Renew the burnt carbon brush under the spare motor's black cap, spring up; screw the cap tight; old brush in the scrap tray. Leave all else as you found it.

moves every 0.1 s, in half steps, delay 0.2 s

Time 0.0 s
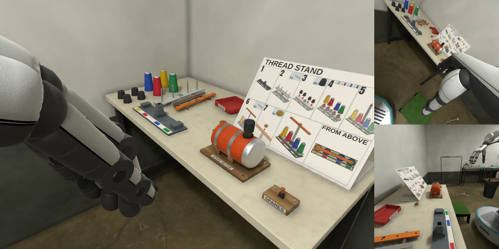C527 R473533271499600500554501584136t521485675i530648677m506649678r482650673l460647646e364429236

hold
B503502500
B511507500
B522514500
B533521500
B542526500
B548530500
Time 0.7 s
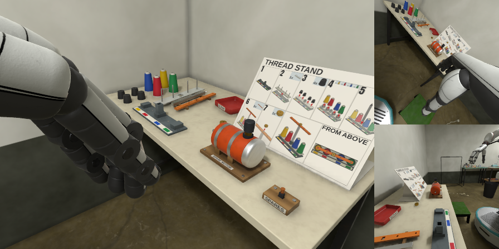C527 R473533281499600500554500584136t521484675i530648677m506649678r482650673l460647646e364429247

B551532501
B553533501
B550532500
B547530500
B540525500
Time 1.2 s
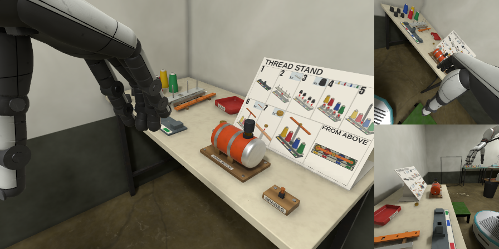C527 R473533315499600500554501584136t521484675i530648677m506649678r482650673l460647646e364429279

B532520500
B523514500
B512507500
B506501500
B511497500
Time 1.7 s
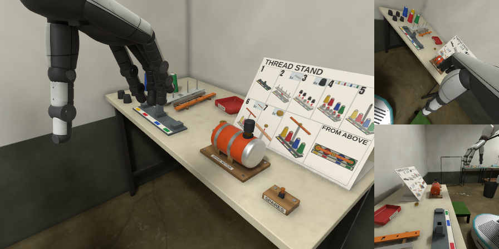C527 R473533334499600499554501584136t521484675i530648677m506649678r482650673l460647646e364429297

B523493500
B536490500
B546487500
B553485500
B558484500
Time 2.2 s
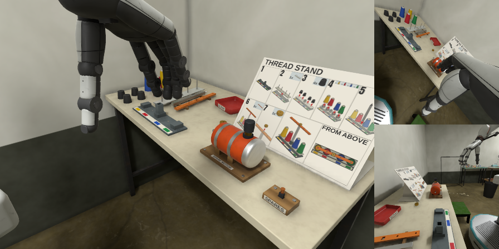C527 R484533343500600500554500584136t521484675i530648677m506649678r482650673l460647646e376429307

B560484500
B560483500
B558483500
B555484500
B547487500
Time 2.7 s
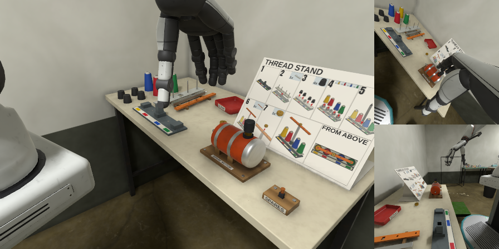C527 R510533365499600500554500584136t521484675i530648677m506649678r482650673l460647646e401429330

B539489500
B529492500
B517496500
hold
hold
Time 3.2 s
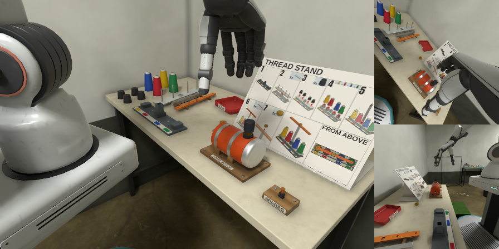C527 R525533379499600499554501584136t521484675i530648677m506649678r482650673l460647646e416429343

hold
hold
hold
hold
hold
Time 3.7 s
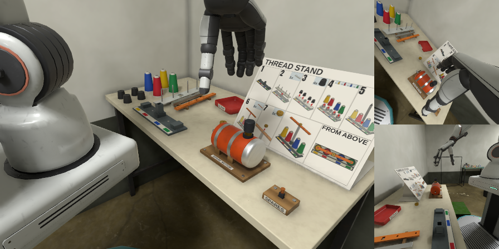C527 R524533379499600500554501584136t521484675i530648677m506649678r482650673l460647646e415429343

R500498500
hold
Re494516500
Re489528500
Re487534500
Re487536500
Re487540500
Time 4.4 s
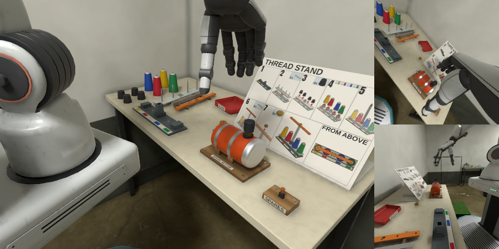C527 R524533379499600500554500584136t521484675i530648677m506649678r482650673l460647646e414434343

R500498500e487542500
Re489542500
Re492540499
R500500500e494536500
R500500500e496530500
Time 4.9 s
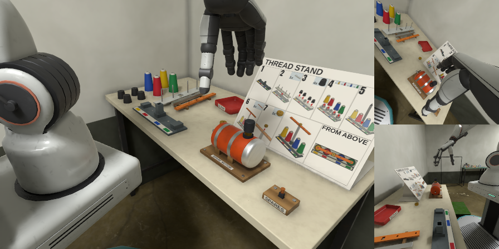C527 R524532379499600500554500584136t521484675i530648677m506649678r482650673l460647646e410445343

Re498522499
hold
hold
R500502500
hold
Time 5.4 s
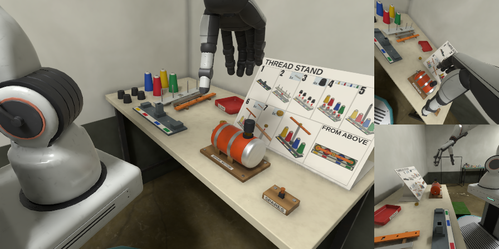C527 R524532379499600500554501584136t521484675i530648677m506649678r482650673l460647646e409450343

hold
hold
R500504500e500508500
R500516500e500520500
R500532500e500534500
R500544500e500540500
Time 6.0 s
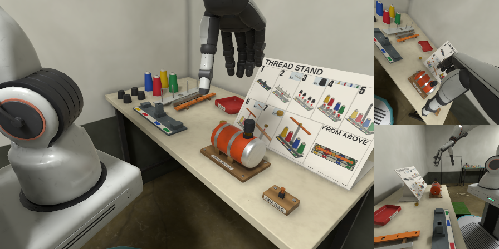C527 R524534379499600500554501584136t521484675i530648677m506649678r482650673l460647646e409452343

R500552500e502542501
R500548500e502542501
R500542500e500542500
R500536500e498542499
R500524500e498540499
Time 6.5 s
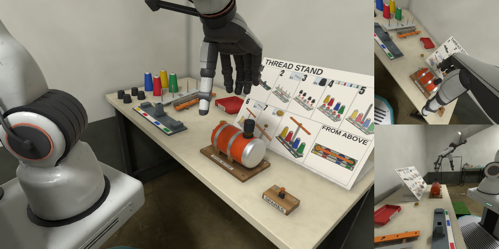C527 R524548379499600500554501584136t521484675i530648677m506649678r482650673l460647646e410463343

hold
hold
hold
hold
hold
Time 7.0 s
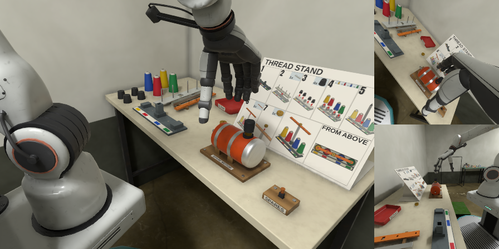C527 R524550379499600500554501584136t521484675i530648677m506649678r482650673l460647646e409468343

hold
Ri498500500m500482499r500493501l500499500
Ri495500500m500444486r500461498l502479508
Ri493500499m502420452r502416467l507436502
Ri494500499m503436432r503418431l510412468
Rm503470445r502453428l507434435
Rr501490455l503474440
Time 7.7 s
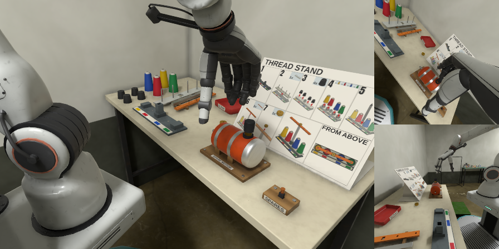C527 R524550379499600500554501584107t521485675i524648676m507577647r483582657l465601654e409468343

Rm500499493r501501485
Rm500500498r501501496l501501495
Rr501500498l501500497
Rr500500499
hold
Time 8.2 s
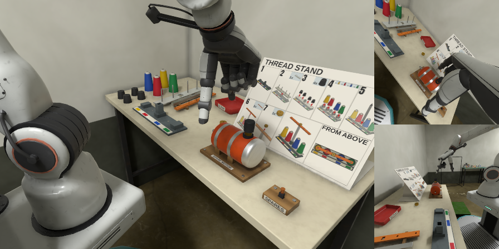C527 R524550379499600500554501584100t521484675i522648676m509562606r486557595l470555588e409468343

Rl500501499
hold
hold
hold
hold
Rl501500500
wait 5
R530502511t500502501i500491502
R559504524500502500500t500507501i500485502
R566506529500512500500t500512501i500482501
R555504523501526498500t500514501i500486500
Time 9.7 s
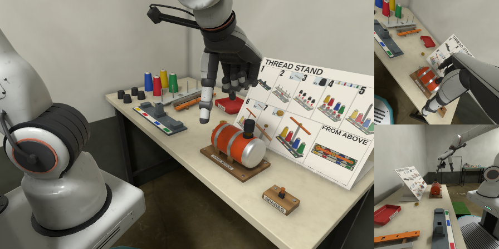C527 R528550380499600500554501584096t521485675i522643677m509562606r486557594l470556585e416466343

R533500515501538498500i499488500
R514500508501548498500i500487501
R504500501501548496500t500502498i500487499
R504498501501546496500t500508499i500488493
R504498501501544498500t500511500i500489485
